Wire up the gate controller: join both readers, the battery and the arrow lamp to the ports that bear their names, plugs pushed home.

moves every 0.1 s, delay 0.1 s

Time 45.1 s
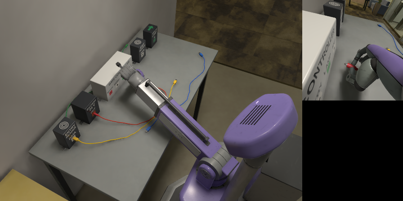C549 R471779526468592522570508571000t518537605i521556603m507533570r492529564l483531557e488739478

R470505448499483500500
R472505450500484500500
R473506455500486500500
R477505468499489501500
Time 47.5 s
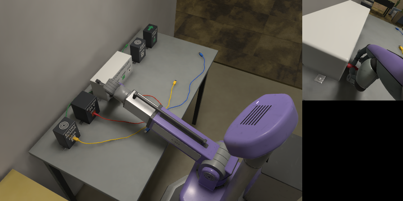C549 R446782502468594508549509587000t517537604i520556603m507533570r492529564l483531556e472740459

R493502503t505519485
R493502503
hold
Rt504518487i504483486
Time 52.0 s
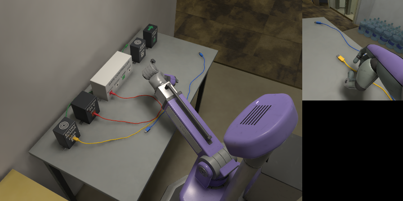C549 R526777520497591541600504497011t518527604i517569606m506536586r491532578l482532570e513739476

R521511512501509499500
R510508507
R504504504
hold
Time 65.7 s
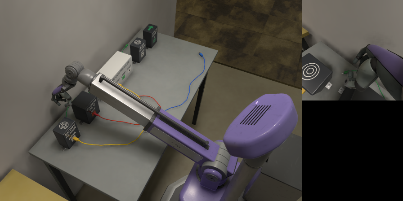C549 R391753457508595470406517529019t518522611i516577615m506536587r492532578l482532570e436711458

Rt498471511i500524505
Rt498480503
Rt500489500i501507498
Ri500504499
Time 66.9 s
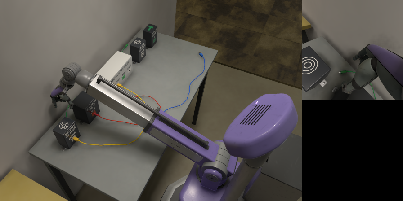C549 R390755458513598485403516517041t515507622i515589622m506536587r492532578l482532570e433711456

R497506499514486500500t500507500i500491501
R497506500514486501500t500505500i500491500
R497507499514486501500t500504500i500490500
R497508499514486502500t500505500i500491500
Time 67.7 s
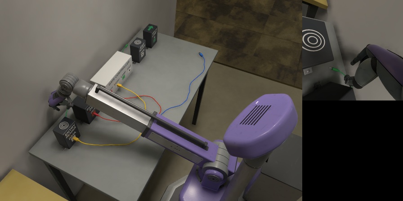C549 R387761459508596527402512485015t515522622i515569623m506536587r492532578l482532570e432716446

R499519499509490503500t500504500
R500520500506493503500t500503499i500496499
R500520500504496502500t501509498i501491499m500499497r500499497l501500498
R501520500503498501500t500502500i500501500m500501500r499500500l500500501
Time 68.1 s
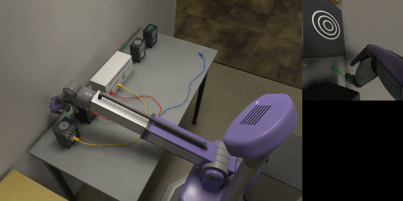C549 R387768459500592538404511474008t515527622i515565622m506536587r492532578l482532570e435724443

R500519500m500500501
R501517500r500500501
R501512501
R501507500
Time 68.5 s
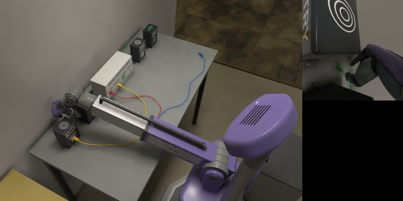C549 R387775459499592540404511473008t515528622i515567623m506536587r491531579l482532571e435731442

hold
hold
hold
R501504501
R501507500
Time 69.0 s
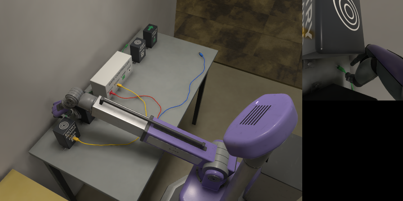C549 R387776459499592540404511473008t515528622i515567623m506536587r491531579l482532571e436733442

R501512500500499500500
R501515500
R501516500
R501514500
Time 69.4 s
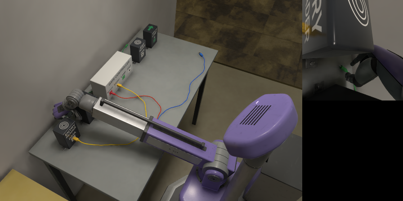C549 R387780459499592540405511472008t515528622i515567623m506536587r491531579l482532571e436736442

R500511500
R500510500t500503500i500498500
R500508500t500506500i501494499
R501505500
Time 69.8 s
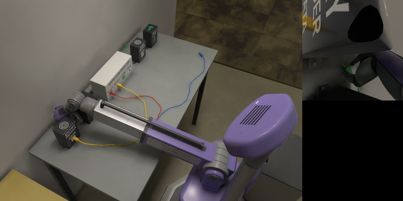C549 R387785459499592540405511472006t515529622i515566623m506536587r491531579l482532571e436741442

Rt499505500
R501501500t499504500i499501500
R501502500t500504500i499503501
Rt500504500
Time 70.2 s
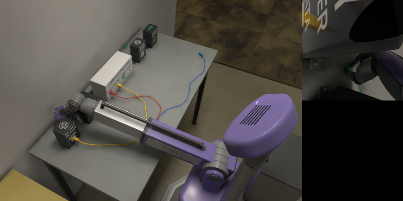C549 R387786459499592540405511472000t515535622i516561622m506536587r491531579l482532571e436741442

R500502500t500505500i500501500
Rt500505500i500497500
Rt500505500
Rt500501499i500499500m500500499
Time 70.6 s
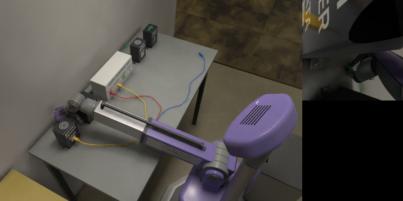C549 R387786459499592540405511472000t515538623i516563622m506536588r491531579l482532571e436742442

Rt500506498r500500499
Rt501514494i501492498m500499496r500499496l501500498
Rt503521491i503484496m500498496l502499496
Rt503521490i503481494m500498496r500499496
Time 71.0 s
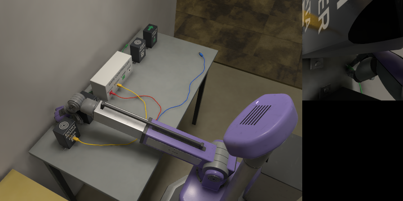C549 R387786459499592540405511472000t515540622i516563622m506537587r491531578l482532570e436742442

Ri503480494m500498496r500499496l502499496
R501500500t502521490i503480493m500498496r500499496l502499496
R501498500i503480494m501498496r500499496l501499496
R501493501m501498496r500499496l501499496
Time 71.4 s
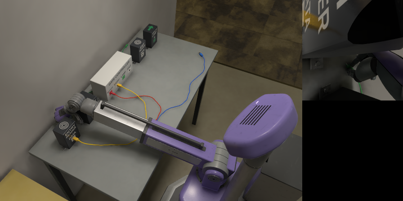C549 R387786459499592540405511472000t515541622i516561622m506536583r492530573l484530564e436741442

R500487501
R500480500t503522490i503482494m500498496r500499496l501500498
R501474500
R501467501499500500500m500499496r500499496l500501499
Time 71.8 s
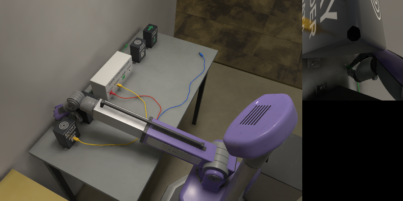C549 R387782459499592540405511472000t515541622i516560622m507535581r492529570l484529561e436737442

R501463502498502500500
R502460502496504500500i503481494m500499496r500500496l500501499
R503457504494506499500
R505454507492509499500m500499496r500500497l500501499
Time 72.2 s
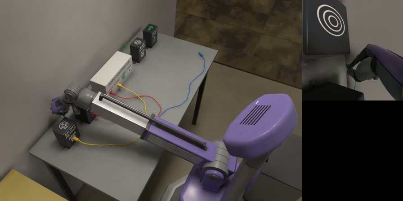C549 R387768460500593538404510474000t515542622i516561622m506535579r492528567l483530559e435725443

R507453510490512499500
R511451515488514500500t502520491i503479494m500499496r500500497
R515450520487515501500m500499496
R519451525487514502500
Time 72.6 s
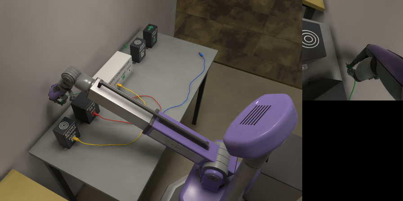C549 R390749463505597525401508488000t515542622i516561622m506535576r492528565l483531557e436707449

R522452530488514502500t502522489i503482494m501499496r500501498l501500500
R524455534489513503500
R527458536489513503500
R530461539489513504500
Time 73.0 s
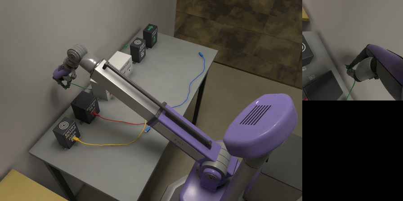C549 R398730473505600507400505506000t515540623i516559622m507533571r492529564l483531556e443690462

R531464540490512504500
R533467540491512505500
R536468539491512505500
R539471538491511505500t503523489m500499499
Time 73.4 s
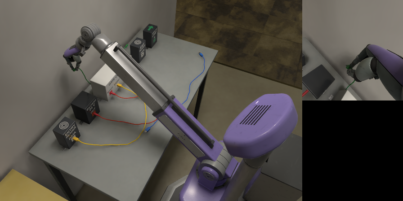C549 R411713490498600491403500524000t515540623i516559622m507533571r492529564l483531556e459676481

R542472537491510505500
R544474535492510506500
R547475534492509506500
R549477532493509505500
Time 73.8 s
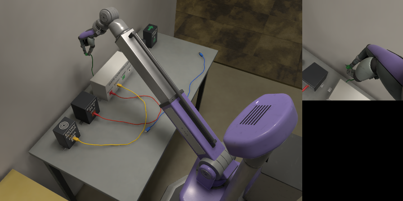C549 R425703503490598481407497536000t515540623i516559622m507533571r492529564l483531556e472671491

R550480530494508505500
R540485522495506504500
R522492512
R506499503499501500500
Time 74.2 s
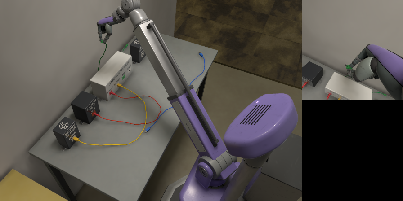C549 R443694514480594474412494547000t515540623i516559622m507533571r492529564l483531556e492666501

hold
hold
hold
hold
R500501500
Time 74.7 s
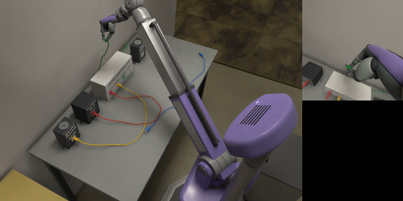C549 R445694515480594473412494547000t515540623i516559622m507533571r492529564l483531556e493665502

R499501500
hold
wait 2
R521495510498503502500
R542489520496507505500
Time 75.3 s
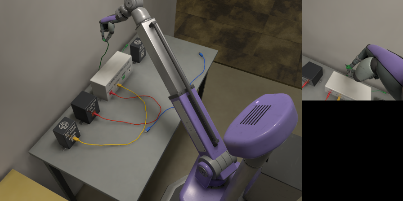C549 R444694515480594473412494547000t515540623i516559622m507533571r492529564l483531556e493665502

R558486526496509506500
R557488524496509505500
R558490522497510505500
R559493520497511505500
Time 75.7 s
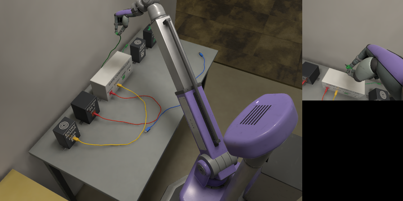C549 R463689523471591471418491557000t515540623i516559622m507533571r492529564l483531556e511664508

R559495518498511504500
R560497516498512504500
R561497514499512504500
R562498511500513503500
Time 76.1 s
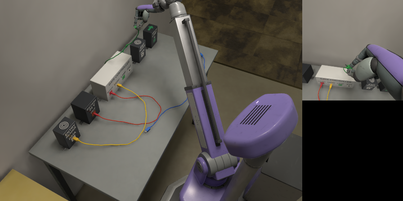C549 R485686531460588474428488569000t515540623i516559622m507533571r492529564l483531556e534664510

R561499509500513503500
R561499507500513503500
R561499505500513503500
R562499504501513502500
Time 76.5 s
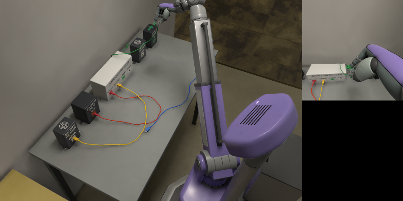C549 R509685535451585481442485580000t515540623i516559622m507533571r492529564l483531556e555666506

R561500503501513502500
R561501502501512501500
R561501500501512501500
R561501498501512501500
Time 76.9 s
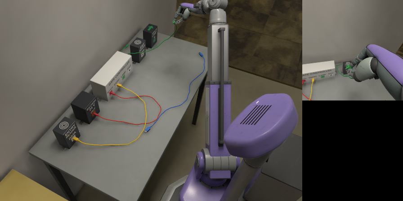C549 R537684537445583492460482590000t515540623i516559622m507533571r492529564l483531556e580668499

R562502497502512501500t504524488i503484494
R561503497502512501500
R561503496502512500500
R560503494502512500500t503521490i503481494
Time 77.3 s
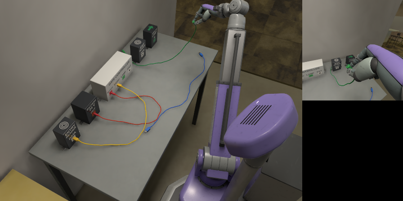C549 R558685537443582502474479594000t516542622i516561622m507533571r492529564l483531556e594669493

R561504493502511500500
R559505492502511500500
R555505492502510500500
R546505492502508500500
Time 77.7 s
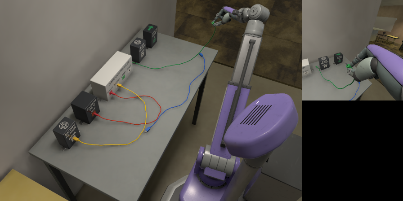C549 R582686534443581513489476597000t516542622i517562622m507533571r492529564l483531556e610672485

R533504494501506499500
R522503496500504499500
R510502499
hold
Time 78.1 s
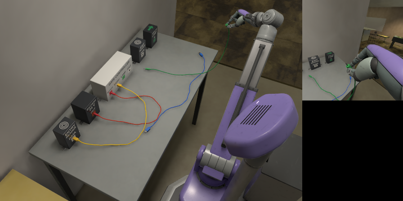C549 R597687532445581520498475597000t516542622i517562622m507533571r492529564l483531556e620673480

hold
hold
hold
R495505498500500499500
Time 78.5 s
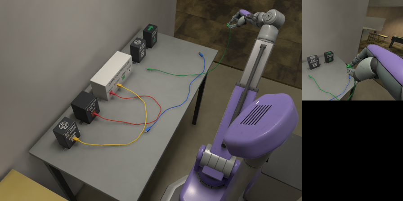C549 R598687532445581520498475597000t516542622i517562622m507533571r492529564l483531556e621673480

R490510496500499499500
R480518492499498497500
R472526489498498496500
R462533486498497495500
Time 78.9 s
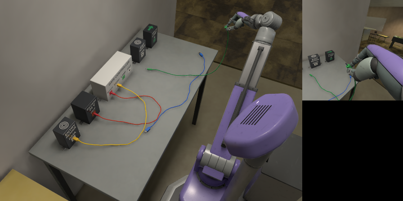C549 R593692530447583518496476597000t516542622i517562622m507533571r492529564l483531556e614678478

R458538486497497494500
R455540486497498493500
R455541487497499493500t501520490i502479493
R454540488497499492500
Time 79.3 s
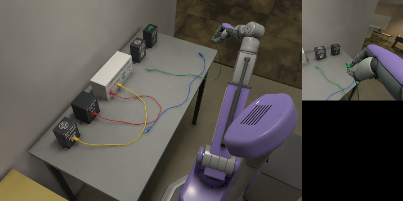C549 R578705525453587514491479597000t516542622i517562622m507533571r492529564l483531556e602687474

R453541490497499492500
R453540492497500491500
R454540494497500491500
R453541496497501491500
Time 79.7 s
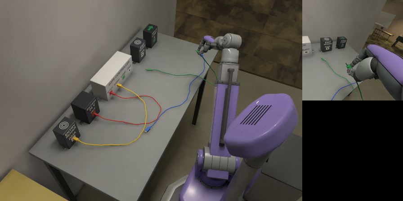C549 R558723520464593510489485598000t516542622i516561622m507533571r492529564l483531556e579701470

R453542497497501491500
R453541499497503490500
R453541501497504490500
R453541502497506489500
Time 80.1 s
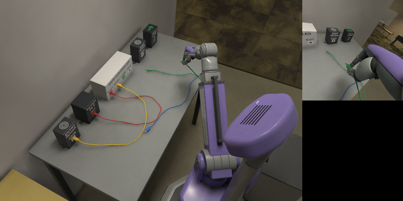C549 R540739519477597507490491599000t516542622i516561622m507533571r492529564l483531556e559711470

R453541503497507489500
R452540505496510489500
R452540506496512489500
R452540508495514489500
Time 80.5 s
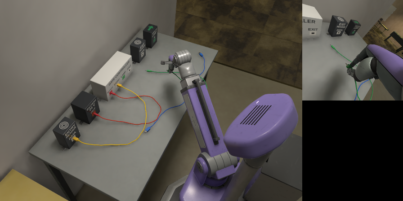C549 R524753521491599504498496600000t516542622i516561622m507533571r492529564l483531556e541719471

R453539509494515489500
R454538511494515489500
R456537511494515489500
R462534511494514491500
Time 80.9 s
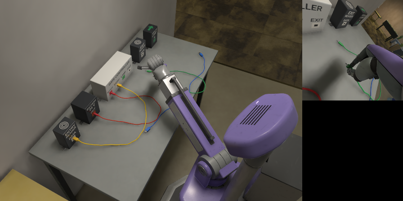C549 R506769524507600497518502598000t516542622i516561622m507533571r493529564l483531556e514728479

R468530510494512493500
R478524508496508495500
R485520505498504497500
R493516503499502499500t501519491
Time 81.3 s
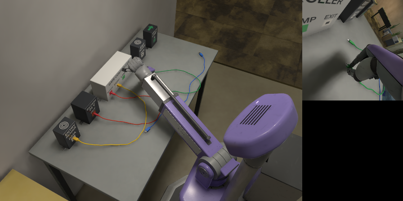C549 R492782528517598487535506593000t516542622i516561622m507533571r493529564l483531556e493738489

R496512502
R498509501
R499506500
hold
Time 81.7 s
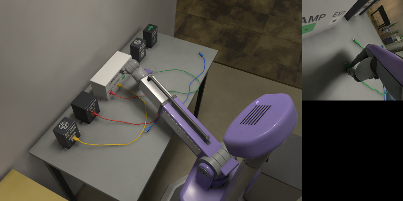C549 R491786528517598486536507593000t515542622i516561622m507533571r493529564l483531556e491741490

hold
hold
R500501500t501510496i502489497r500500499
R500500500t501500500i499500500r500500501
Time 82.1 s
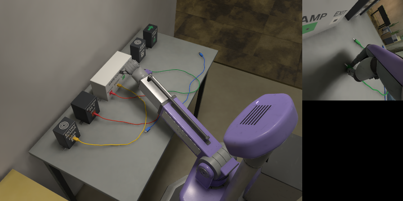C549 R490786528517598486536507593000t515542622i516561622m507533571r493529564l483531556e491741490

Rt500499500i500501500r499500500
Rr500500499
Rt500500499i500501500r500500499
Rt500500499
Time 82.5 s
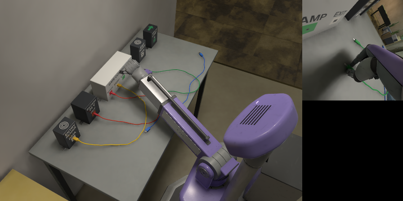C549 R490786528517598486536507593000t515539622i516563622m507533571r493529564l483531556e491741490

Rt500495499i499505500m500500501r500500501l500500501
Rt500489500i500507500m500500503r499501505l500500502
Ri500506500m499502511r499501506l499500508
R501500500t500495500i500501500m499501507l500499508
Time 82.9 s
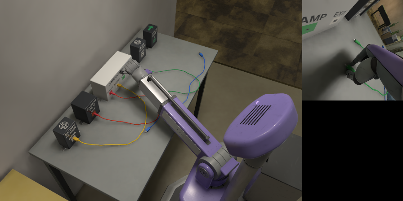C549 R490786528517598486536507593002t515533622i515568623m507533572r492529567l483531558e491741490

R501496500t500496500i500503500m500500508r499502508l500501509
R502492500501500502500t500494500i500506500m500501506r499502507l500501505
R504489499502500506500t500490500i500509500r500501504l500502504
R508490498503500511500r500500502
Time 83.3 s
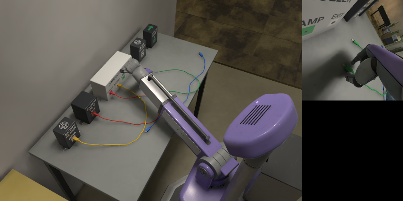C549 R491783528514598487536507593015t515525622i516575623m507534584r491531577l482532567e493738489

R511492497505499515500i500502500m500501502r500500501l500501502
R513495497506499517500m500501502l500501502
R514496496506500518500i500498500m500501502l500500502
R514496497506500518500i500498500m500501502
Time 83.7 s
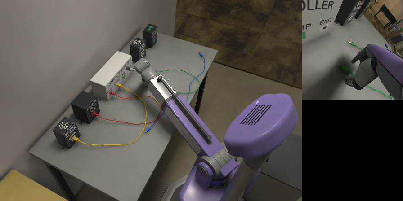C549 R495780527492600494534508594021t515520622i516577623m507535586r491531578l482532569e507736484

R514496497506500519500
R513498497506500518500l500500501
R511499497505500514500
R507499498503500510500
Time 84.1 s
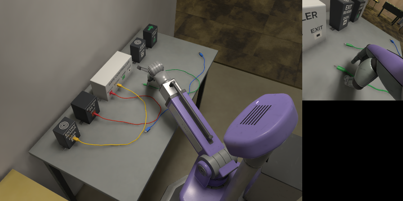C549 R498779527471596501532508594021t515520622i516576623m507536587r491531578l482532570e519738479

R504499499
R501500500501500502500
hold
hold
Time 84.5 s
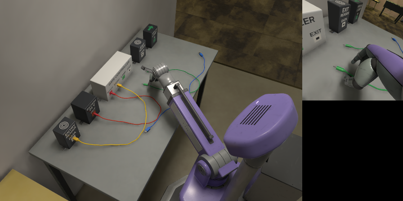C549 R499778526465594503531508595021t515520622i516576623m507536587r491531578l482532570e524739477

hold
Rt500499500i500502500
Rt499491502i499510500
Rt500481502i500520498
Rt500476501i500523496
Rt500478499i500518496
